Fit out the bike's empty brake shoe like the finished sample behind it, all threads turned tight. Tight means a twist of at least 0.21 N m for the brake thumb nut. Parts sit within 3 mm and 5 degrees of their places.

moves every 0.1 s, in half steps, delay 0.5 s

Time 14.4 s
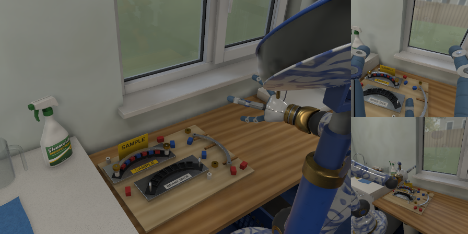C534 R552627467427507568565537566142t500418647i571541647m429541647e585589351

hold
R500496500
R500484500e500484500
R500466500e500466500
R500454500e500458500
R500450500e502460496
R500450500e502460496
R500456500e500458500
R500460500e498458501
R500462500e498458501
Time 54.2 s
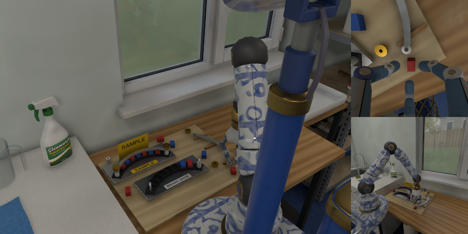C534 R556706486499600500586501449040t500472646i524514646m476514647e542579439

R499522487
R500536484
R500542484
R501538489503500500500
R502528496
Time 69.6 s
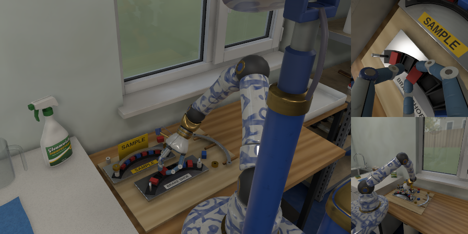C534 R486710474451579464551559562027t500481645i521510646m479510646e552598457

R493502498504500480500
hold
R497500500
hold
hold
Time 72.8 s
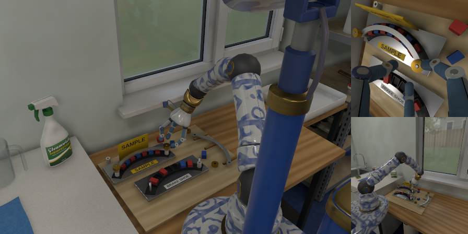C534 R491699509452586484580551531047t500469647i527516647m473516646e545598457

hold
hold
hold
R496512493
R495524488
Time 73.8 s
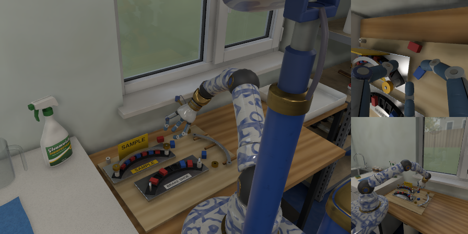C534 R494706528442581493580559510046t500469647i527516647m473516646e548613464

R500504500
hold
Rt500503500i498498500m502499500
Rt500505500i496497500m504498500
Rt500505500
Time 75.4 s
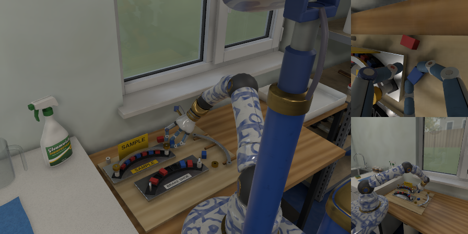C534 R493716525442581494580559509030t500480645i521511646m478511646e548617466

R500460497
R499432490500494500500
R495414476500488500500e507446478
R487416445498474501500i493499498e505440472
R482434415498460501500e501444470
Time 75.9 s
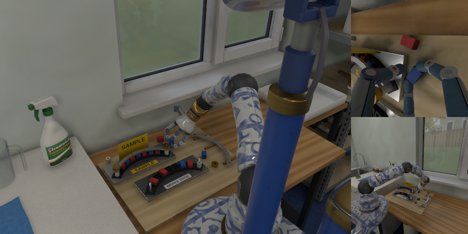C534 R493716525442581494580559509027t500482645i521509646m479510646e548617466

R475462395500450506500
R472486386498446510500
R473496380498444513500
R473500380498446515500
R474508385496448520500
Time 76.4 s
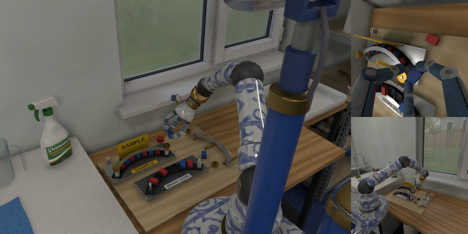C534 R491697517443581486578559520027t500483645i521509646m479510646e549605461

R476516393494452521500
R481536421495464515500
R487554448496478511500
R493554474498488507500
R498542491
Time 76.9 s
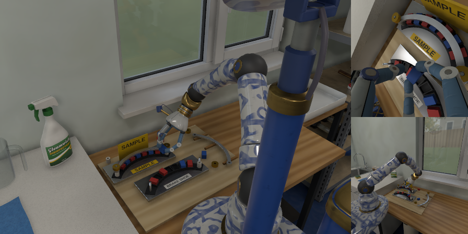C534 R484694485448575459553566553027t500482645i521509646m479510646e550597456

R500524497
hold
hold
hold
hold
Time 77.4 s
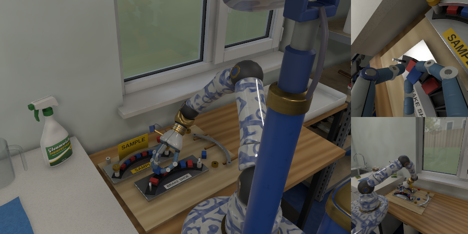C534 R480705469452568444532573561027t500482645i521509646m479510646e549604460

R500506500503502495500
R502510499506502492500
R502510499
R502508499500500497500
R503506500
R503502500
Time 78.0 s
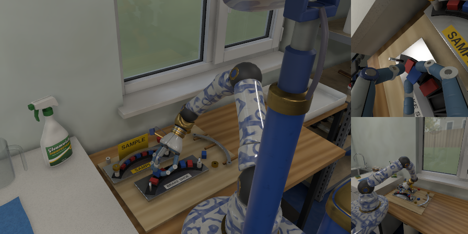C534 R480707469452568445532573561027t500482645i521509646m479510646e549606461

R503500500
R503500500
R502502499502500493500
R497504497507500486500
R493504498510500481500
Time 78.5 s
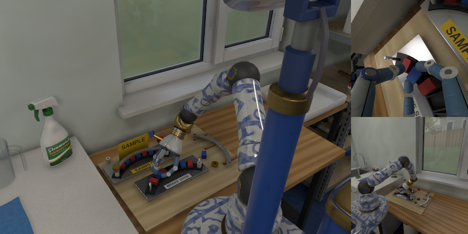C534 R481710469454571447536570562027t500482645i521509646m479510646e547605461

R492504497510500478500
R492504497509500479500
R493502495507500483500
R497500497505500490500
hold
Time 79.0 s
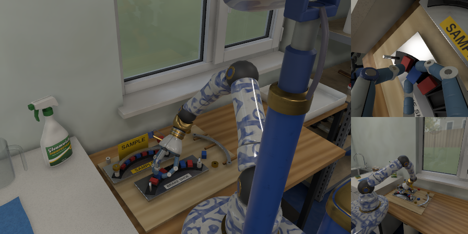C534 R481710469458574448539567564027t500482645i521509646m479510646e545604460

hold
hold
hold
Rt500499500i494500498m505499498
Rt500494501i499503499m501502499
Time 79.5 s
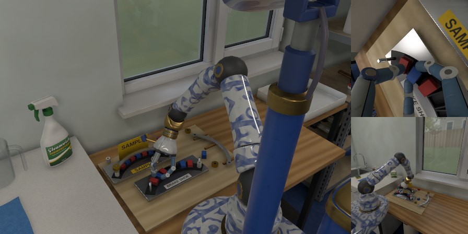C534 R480712468470583454548555568027t500483645i521509646m479510646e536599456

Rt500488502i505506501m496505501
Rt500488502i506506501m495505501
Ri506505501m495504501
Ri504502500m497502500
Ri502501500
hold
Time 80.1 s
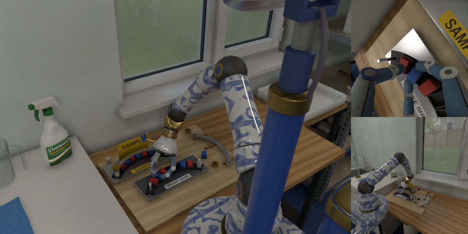C534 R480711468470584454548555568029t500481645i521510646m478511646e536599456

hold
hold
R500496500
R500490500
R500476500
R500460506502500499500
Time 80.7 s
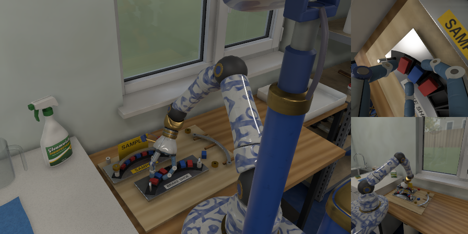C534 R480711468470584454548555568047t500469647i528516647m473516646e536599456

R501448531513502497500e505466475
R503448561526506493500e502460469
R505466591539510490500
R506488611548512488500
R506498619553514488500
R506500622555514490500i499500500
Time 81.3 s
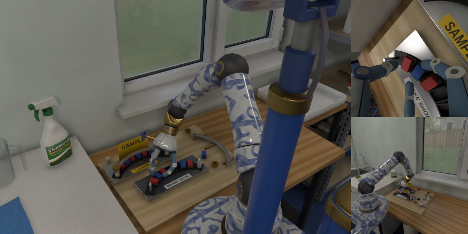C534 R480706469470584454549554568047t500469647i528516647m473516646e536595454

R506500622556514491500
R507504621556514491500
R505508612552514492500
R506516598546512495500
R503528564531508497500
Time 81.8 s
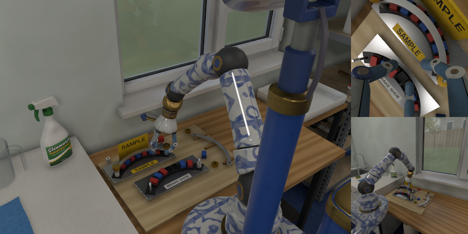C534 R481699494476597490559523578048t500469647i528516647m473516646e532588447

R502534530517504498500
R502524509
hold
hold
hold
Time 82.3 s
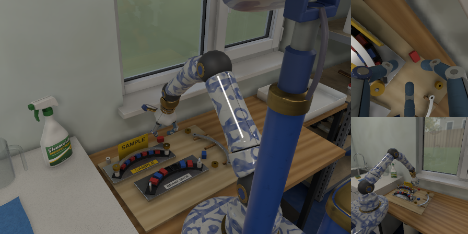C534 R483701526484592536568483571047t500469647i527516647m473516646e521592446

R495510510
R490522519502498499500
R487534527
R487542530500498500500
R491540523500498500500
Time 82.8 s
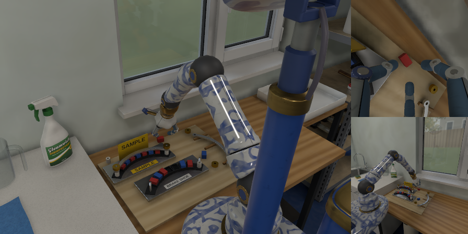C534 R483705530486589543569478569047t500469647i527516647m473516646e517595447

R496530511
R498516501
R500506500
hold
Rt500503500i498498500m502499500
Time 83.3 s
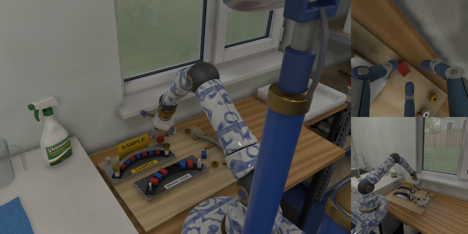C534 R481712536486589543568477570047t500469647i527516647m473516646e515603452

Rt500506500i493495500m507496500
Ri496497500m509495500
Rt500506500i495497500m504497500
Rt500503500i498499500m502499500
Rt500504498i495498498m504497498
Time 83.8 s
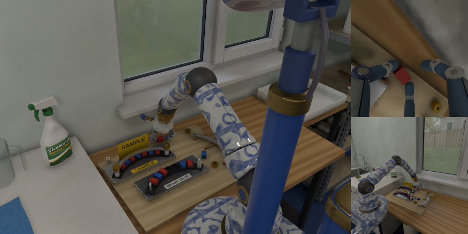C534 R480716537486589543568477570047t500469647i527516647m473516646e514607454

Rt500505497i494497497m507495496
Rm507495497
Rt500506498i496497498m507494497
Ri497498500m505494498
hold
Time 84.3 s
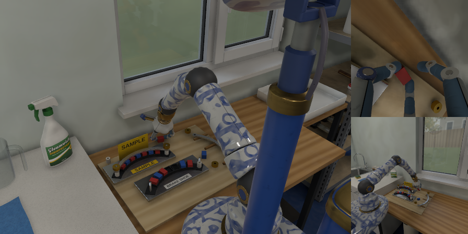C534 R480716537486589543568477570033t500475647i521512647m479513647e514607454

R500496500
R503482495
R509466486
R526450472
R540438457499498498500m505492498
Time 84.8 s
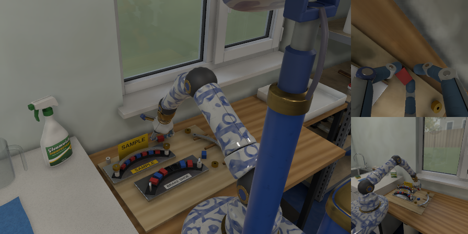C534 R480716537486589543568477570026t500476646i514508644m481513646e514607454

R542428448495486497500
R538430443490470495500
R529456435482444494500
R519482428476422494500
R516494427479412500500e621512527
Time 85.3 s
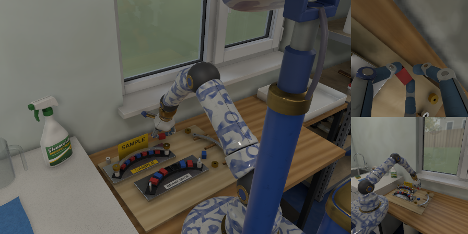C534 R483710534486589544568477570026t500476646i513508644m481513646e516600451

R514498424482408507500e617526528
R515496426486408515500e610536526
R515498426488410523500
R515500426491412529500
R515504426493416535500
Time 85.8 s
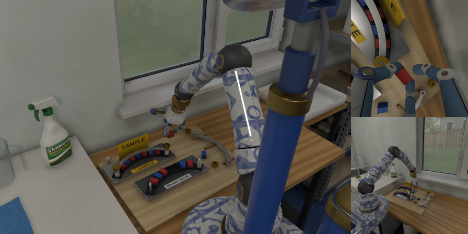C534 R491697517476594526535484592026t500476646i513508644m481513647e538586446

R513522436496428535500
R512540450499444533500
R505544469498466523500
R502538487
R500524497
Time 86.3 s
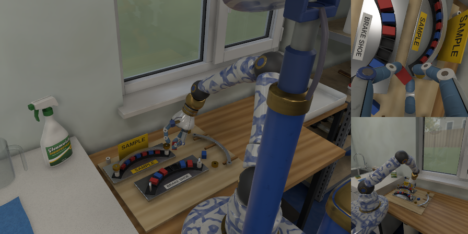C534 R495697496457590487457492590026t500476646i513508644m481513647e566595452

R500508500500500500500m505492496
R500500500
hold
R500500500
R499508498499500496500
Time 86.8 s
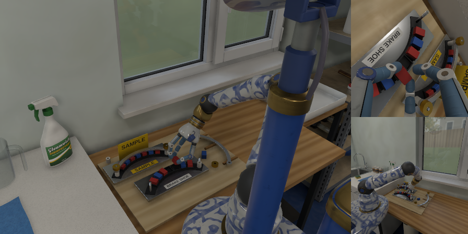C534 R496706484448578465426480565026t500476646i513508644m481513647e578612458

R496516498498502491500
R496516498499502493500
R499510498
R501504502
R501502504
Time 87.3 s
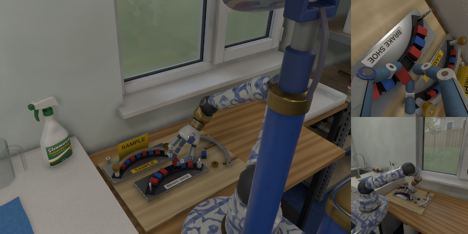C534 R496707483448578465426480565026t500476646i513508644m481513646e578612458

R501500504
R503500503502500499500
R500502500506500495500
R497506497512500492500
R495506494516500488500
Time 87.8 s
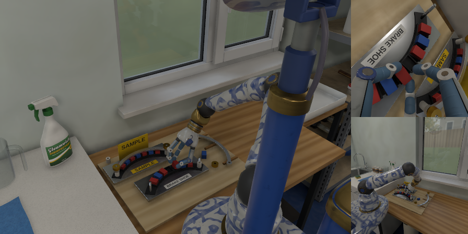C534 R496710483451580465426484565026t500476646i513508644m481513646e575613459

R496504493519500486500
R495504491518500487500
R496502493515498490500
R499500496509500495500
R499500498m504492498
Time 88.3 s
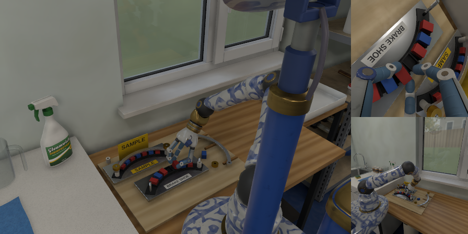C534 R496711484454583469426483565026t500476646i513508644m481512646e574611459

R500500500500500500500
hold
Rt500505499m503494498
Rt500502500m501498500
Rt500499500m499500500
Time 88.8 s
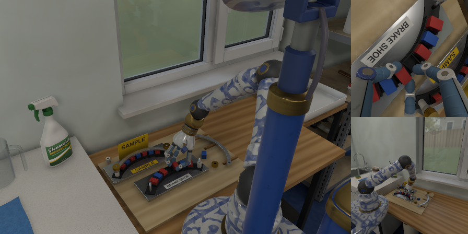C534 R495712482462591481424481562026t500476646i513508644m481513646e567601456

Ri501501500m498501500
Rt500498499i502501500
Rt500498499i503502500m497501500
Rt500495500i508504501m494503500
Rt500495500i511506501m492503500
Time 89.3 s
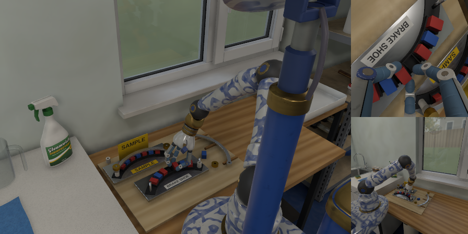C534 R495712482462591481424481562026t500475647i513508644m480513646e567601456

Rt500497500i510505502m495502500
Ri506504501m498500500
Ri503502501
hold
hold
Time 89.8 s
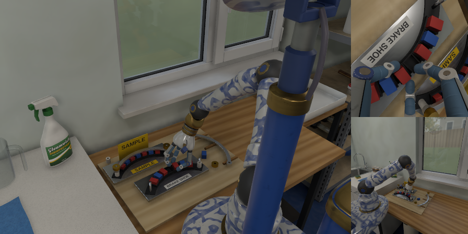C534 R495712482462591481424481562034t500471646i517510644m477514646e567601456

R500496500i501501500
R500490500e506498498
R499478498e509492492
R503466500
R519452510501506502500
R537446521501514504500
